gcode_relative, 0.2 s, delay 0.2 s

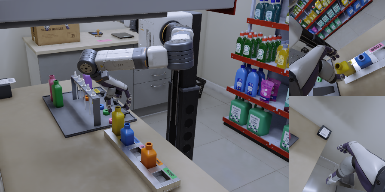R 492 -434 325, 0 0 -100, 100 0 0, 96, tips 15 -12 123, 21 106 124, 4 106 125, -13 107 122, -28 104 102. L 421 354 142, 0 2 -100, 100 8 0, 55, tips 15 -10 125, 24 -81 126, 6 -81 126, -10 -42 58, -22 -41 52. Base. Camera 792 1346 640, -40 -83 -39, -90 43 1

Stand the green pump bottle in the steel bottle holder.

T2 G91 G1 X5.7 Y-14.2 Z20.2 A0.0 B-0.1 C13.0 S61.6
T2 M100 (ring) 0.0 0.1 1.3
